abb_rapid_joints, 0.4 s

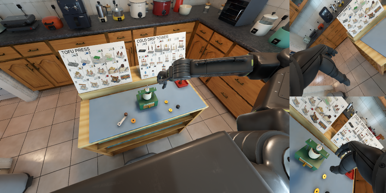R joints 105 68 -116 132 49 -62 75, 463 -227 1045, 1 1 -100, 100 3 1, 38, tips 13 14 105, 20 65 106, 5 64 106, -9 34 55, -19 33 49. L joints 67 124 -58 121 107 -56 1, 325 488 1186, 0 0 -100, -100 0 0, 81, tips 13 10 103, 18 -89 104, 3 -89 105, -11 -90 102, -24 -88 86. Torso joints 804. Base. Head -17 54. Camera 122 -21 1464, 56 -17 -81, -29 -96 0
T_ROB_R: MoveAbsJ [105.1,67.6,-116.4,131.8,48.5,-62.2,75.4], vmax, fine, tool0;
T_ROB_R: g_MoveTo 37.9;
T_ROB_R: Set_thumb [12.6,14.2,104.5];
T_ROB_R: Set_index [19.8,64.9,105.8];
T_ROB_R: Set_middle [5.1,64.5,105.7];
T_ROB_R: Set_ring [-8.6,34.1,55.5];
T_ROB_R: Set_little [-18.5,33.5,49.3];
T_ROB_L: MoveAbsJ [66.7,124.3,-58.4,121.2,106.7,-56.3,1.1], vmax, fine, tool0;
T_ROB_L: g_MoveTo 80.6;
T_ROB_L: Set_thumb [12.6,10.3,103.3];
T_ROB_L: Set_index [17.8,-89.0,104.3];
T_ROB_L: Set_middle [3.4,-89.5,105.3];
T_ROB_L: Set_ring [-10.6,-90.1,102.1];
T_ROB_L: Set_little [-23.7,-87.8,85.8];
Set_torso [803.9];
Set_base [0.0,0.0,0.0];
Set_head [-17.1,54.4];

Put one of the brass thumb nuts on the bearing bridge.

T_ROB_R: MoveAbsJ [97.8,87.8,-122.9,135.6,37.1,-50.6,64.0], vmax, fine, tool0;
T_ROB_R: Set_thumb [12.5,14.3,104.5];
T_ROB_R: Set_ring [-8.6,34.1,55.6];
T_ROB_R: Set_little [-18.2,33.5,49.0];
T_ROB_L: MoveAbsJ [66.5,124.1,-58.3,121.1,106.5,-56.3,1.3], vmax, fine, tool0;
Set_base [0.1,0.0,0.0];
